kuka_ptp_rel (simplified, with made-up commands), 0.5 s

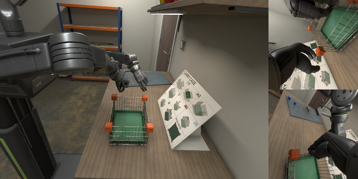R joints 107 9 -116 102 70 -37 54, 463 120 1011, 0 0 -100, 59 81 0, 0, tips 12 35 104, 20 40 105, 5 41 105, -9 35 51, -18 34 46. L joints 60 50 -61 97 78 -48 -51, 603 174 1005, 51 5 -86, -18 98 -5, 29, tips 12 -18 104, 20 -60 105, 5 -60 105, -9 -35 50, -18 -34 45. Torso joints 770. Base. Camera 525 -568 1409, 2 87 -49, 100 1 6

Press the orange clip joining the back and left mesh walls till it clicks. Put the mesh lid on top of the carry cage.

R: PTP_REL {A1 -10.05, A2 -4.51, A3 7.61, A4 -29.22, A5 20.79, A6 -3.61, A7 -36.15}
L: PTP_REL {A1 -7.82, A2 12.42, A3 4.09, A4 2.72, A5 -7.10, A6 9.73, A7 14.84}
L: GRIP(28.1)
L: SET_ring({ring_x 0.1, ring_y 0.8, ring_z 2.3})
L: SET_little({little_x -0.1, little_y -0.1, little_z 1.1})
SET_torso({t1 -1.0})
